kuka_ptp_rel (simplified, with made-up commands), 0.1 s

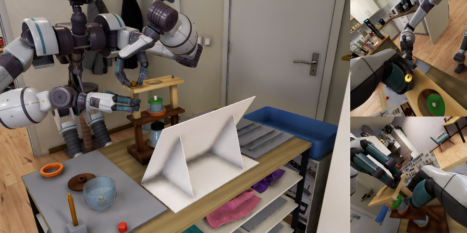R joints 61 57 -45 125 45 -24 101, 671 -56 245, 10 96 -25, 99 -10 0, 18, tips 21 39 153, 28 77 154, 6 77 154. L joints 104 24 -57 90 107 -93 -46, 674 -49 326, -1 0 -100, 41 91 0, 24, tips 22 -35 153, 35 -80 154, 8 -79 154. Torso joints 448. Base. Camera 1548 -569 588, -72 58 -38, 64 77 -3

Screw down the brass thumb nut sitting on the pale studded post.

R: PTP_REL {A1 0.09, A2 0.24, A3 -0.20, A4 -0.29, A5 0.45, A6 0.50, A7 -0.24}
R: GRIP(2.7)
L: PTP_REL {A1 -0.13, A2 0.59, A3 -0.14, A4 1.25, A5 -2.00, A6 1.85, A7 4.33}
L: GRIP(24.3)
L: SET_thumb({thumb_x 0.1, thumb_y 1.6, thumb_z 0.5})
L: SET_index({index_x -0.6, index_y -1.8, index_z 0.0})
L: SET_middle({middle_x -0.3, middle_y -1.1, middle_z 0.0})
